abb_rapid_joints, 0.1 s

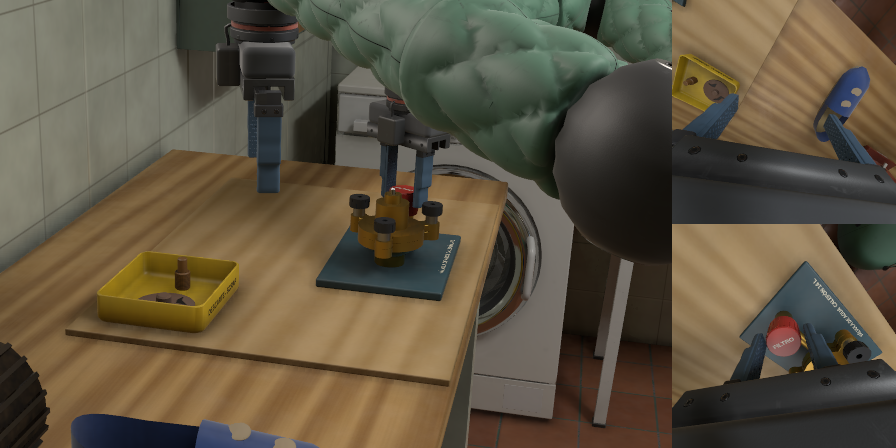R joints -28 99 33 131 98 -88 9, 535 -452 86, 0 0 -100, -59 81 0, 49. L joints 107 21 -87 92 -75 98 -108, 764 -57 247, 0 0 -100, 0 100 0, 110. Torso joints 564. Camera 854 987 553, -15 -93 -33, -99 14 4
T_ROB_R: MoveAbsJ [-28.4,98.5,33.2,130.7,98.1,-88.2,9.1], vmax, fine, tool0;
T_ROB_R: g_MoveTo 48.8;
T_ROB_L: MoveAbsJ [106.6,21.3,-87.4,91.6,-74.5,97.9,-108.3], vmax, fine, tool0;
T_ROB_L: g_MoveTo 110.0;
Set_torso [563.8];

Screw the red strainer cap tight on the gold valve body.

T_ROB_R: MoveAbsJ [-29.5,98.7,34.3,130.5,98.1,-88.5,-19.3], vmax, fine, tool0;
